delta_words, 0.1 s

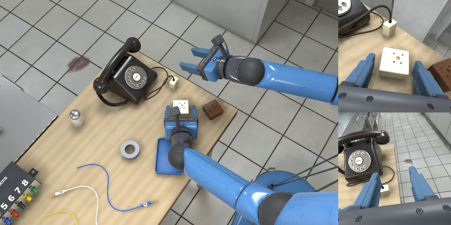R 35 981 668, -73 46 51, 57 0 82, 54. L 5 1084 542, 0 50 87, 100 0 0, 72. Camera 1104, -3 90 44, 100 3 0

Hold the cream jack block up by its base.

R right 0 L right 0
